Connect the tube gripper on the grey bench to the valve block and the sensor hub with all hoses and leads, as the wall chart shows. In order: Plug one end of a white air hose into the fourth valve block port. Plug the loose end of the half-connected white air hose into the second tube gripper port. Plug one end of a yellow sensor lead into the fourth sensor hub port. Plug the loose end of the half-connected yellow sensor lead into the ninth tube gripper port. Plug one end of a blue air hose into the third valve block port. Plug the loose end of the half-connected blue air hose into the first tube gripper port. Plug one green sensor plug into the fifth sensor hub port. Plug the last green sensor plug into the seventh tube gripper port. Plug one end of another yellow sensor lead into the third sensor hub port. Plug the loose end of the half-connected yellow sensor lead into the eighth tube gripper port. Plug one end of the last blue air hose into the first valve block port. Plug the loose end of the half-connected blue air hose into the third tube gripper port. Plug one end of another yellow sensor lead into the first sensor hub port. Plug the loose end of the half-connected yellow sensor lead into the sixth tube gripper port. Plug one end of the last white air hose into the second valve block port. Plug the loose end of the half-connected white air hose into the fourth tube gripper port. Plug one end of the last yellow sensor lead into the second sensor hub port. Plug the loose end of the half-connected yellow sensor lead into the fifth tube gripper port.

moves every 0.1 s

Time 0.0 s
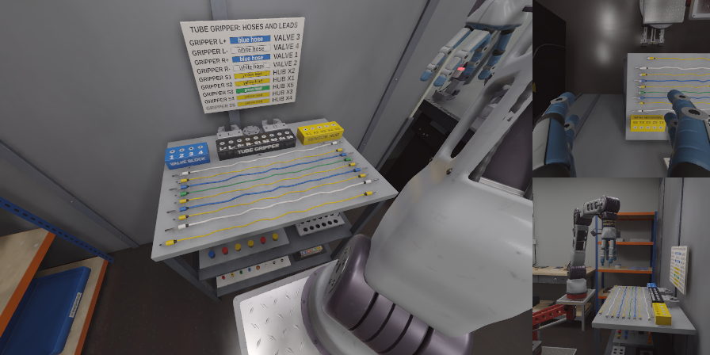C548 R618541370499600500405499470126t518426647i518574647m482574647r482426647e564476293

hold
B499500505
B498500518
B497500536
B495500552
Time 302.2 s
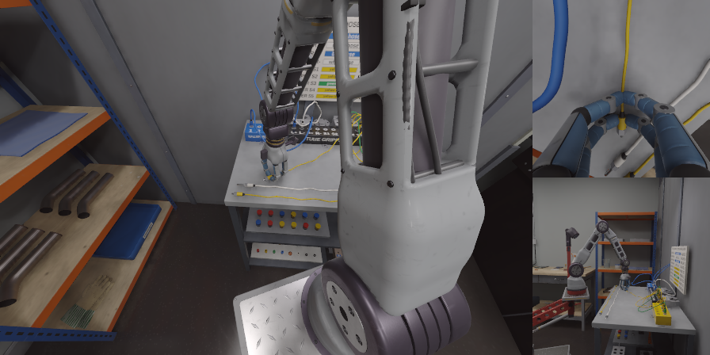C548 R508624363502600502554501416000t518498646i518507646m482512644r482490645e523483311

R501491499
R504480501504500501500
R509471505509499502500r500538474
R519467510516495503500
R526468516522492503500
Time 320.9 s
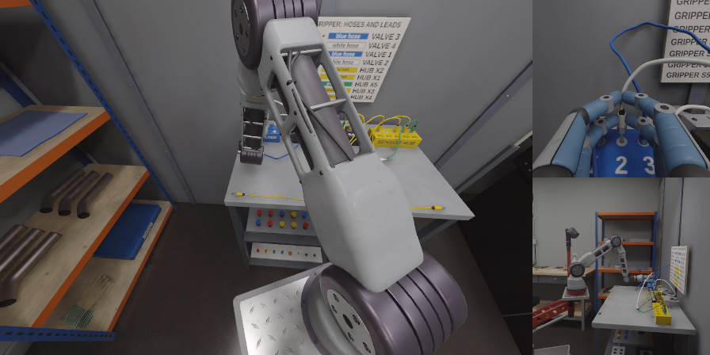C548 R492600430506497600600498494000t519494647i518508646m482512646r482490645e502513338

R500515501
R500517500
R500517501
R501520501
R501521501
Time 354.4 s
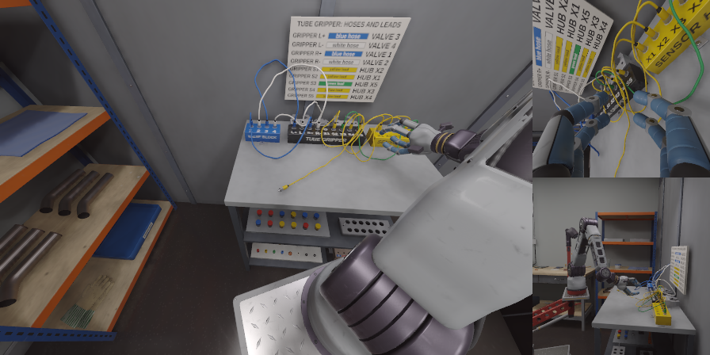C548 R608594382465545582548584474034t518475647i518525646m482525647r482475647e588488298

R446492477463498515500m500499500
R441493477463500508500
R439495477464501503500
R437498478467502498500
R436500480470502494500
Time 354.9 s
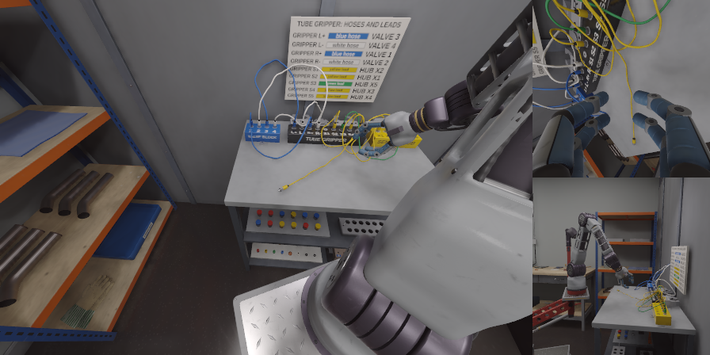C548 R578593369457579543536559428033t518475647i518525646m482525647r482475647e564475290

R435502480474501490500
R436505480479500487500
R436508481484500485500
R435511481487499484500
R436515482491498484500
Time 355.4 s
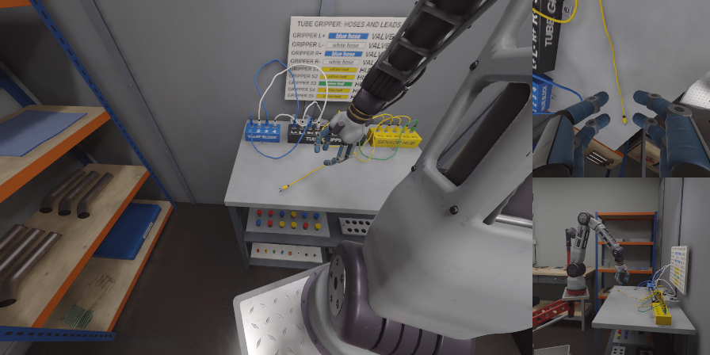C548 R546597358479597512545520413033t518475647i518525646m482525647r482475647e545471283

R439519483494497485500
R448523486496498487500
R458527491497499489500
R474526496497500493500
R486522500496500496500
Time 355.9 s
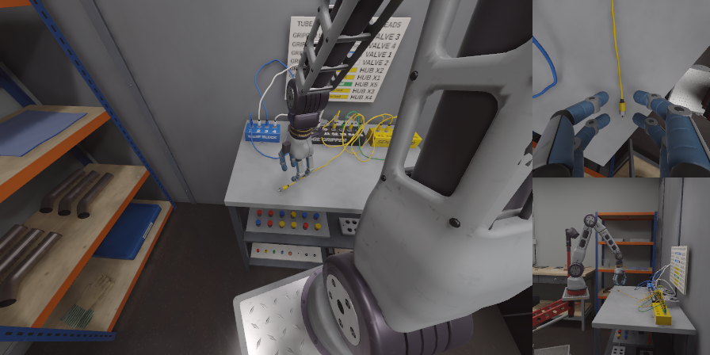C548 R522609351502600504551502414033t518475647i518525646m482525647r482475647e534473290

R496513501
R498505501
hold
hold
R500510499500499500500t500502500i500499500m500497500r500502500
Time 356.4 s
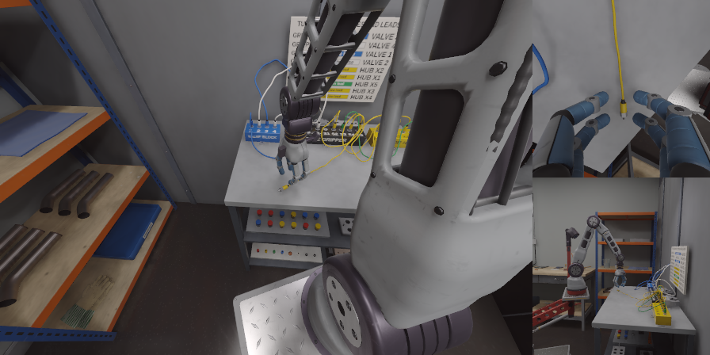C548 R521612352503600501551500414033t518475647i518525646m482525647r482475647e532474294

R500519498500498500500t500506500i500495500m500494500r500505500
R500525497500498501500r500505500
R500523498i500495500r500505500
R500520499500499500500t500503499i500497499m500495499r500504499
R500515500t500501500i500498500m500499500r500502500
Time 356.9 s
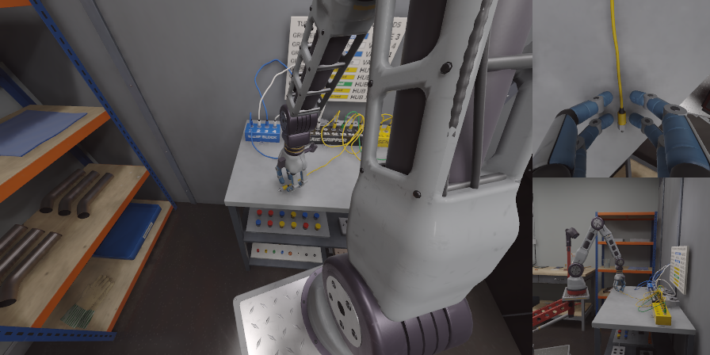C548 R521622351502600501553500415022t518482647i518520646m482518647r482481647e530478303

R500511500
R500509500m500502501
Rt500499500r500499501
Rm500502502
Rm500503502
Rr500498502
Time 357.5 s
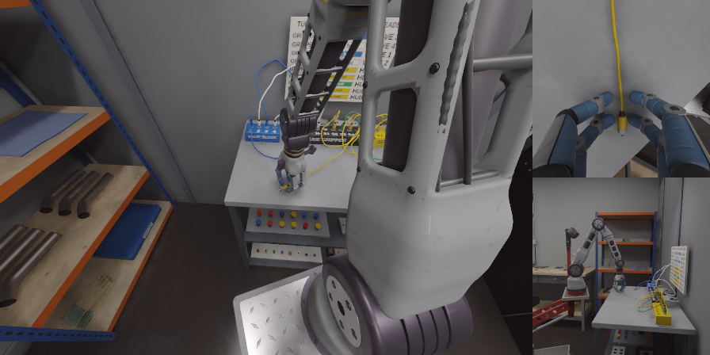C548 R521624351502600501553500415021t518482646i518519646m482517645r482482646e530479305

Rt500501500m500502502r500499502
Rt500505500i500496500m500498501r500503501
hold
Rt500505500r500503501
Rt500505500i500496501r500503501
Rt500505500i500496501r500503501
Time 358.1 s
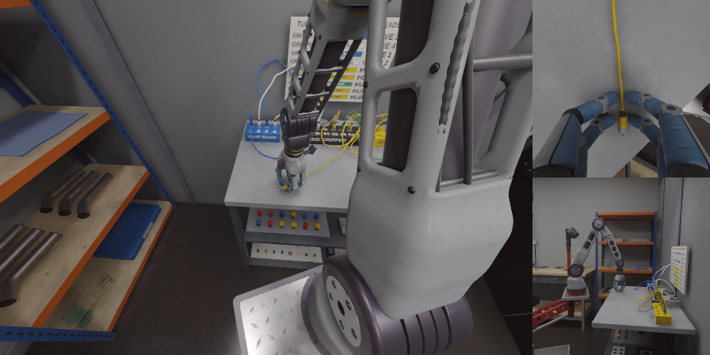C548 R521624351501600501553501415009t518489647i518514646m482517646r482484646e530479305

Rt500505500i500496500m500502501r500504501
Rt500505500i500495500
Rt500505500i500495500
R501509498t500505500i500496500m500502501
Rt500505500i500495500r500504501
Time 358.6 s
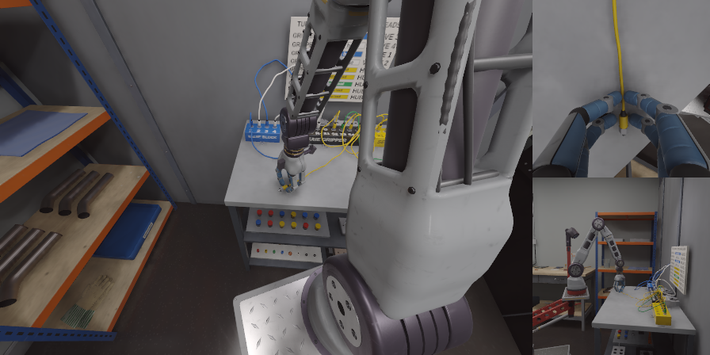C548 R521624351501600502553501415001t518494647i518511647m482518646r482485646e530479305

Rt500506500
Ri500494500r500505500
Rt500503499i500498499r500505500
Rr500505500
Rr500505500
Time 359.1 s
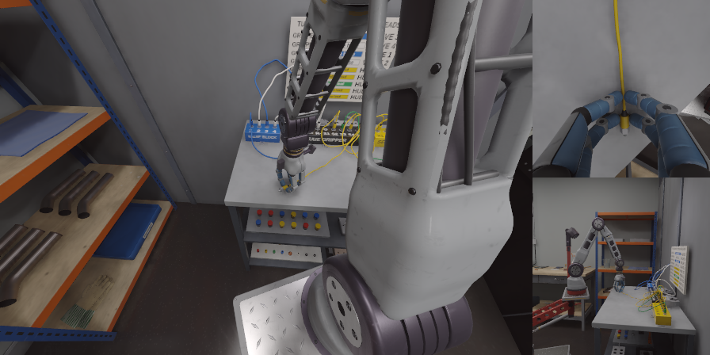C548 R521624352502600503553501415001t518495648i518512647m482519646r482490646e530478304

R502510497499500500500
Rm500501501r500500501
Rt500514493i500482492m500485495r500515493
Rt500524485i500467480m500470485r500530481
Rt500532478i500457470m500460476r500539471
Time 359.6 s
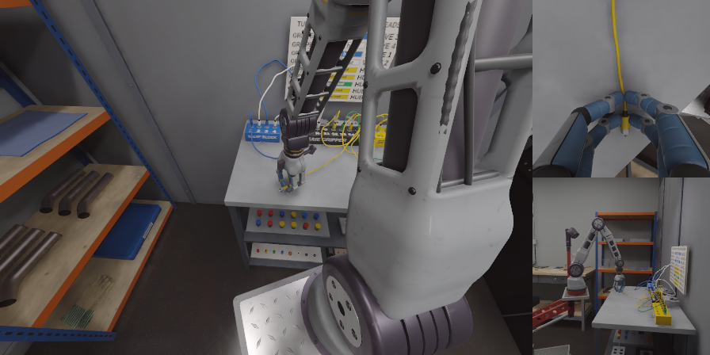C548 R521624351502600503553501415000t518497646i518510646m482517645r482494645e530478304

R501509498
Rt500528480i500461472m500462478r500536473
hold
hold
R501500499i500462473
R502491499500500500500
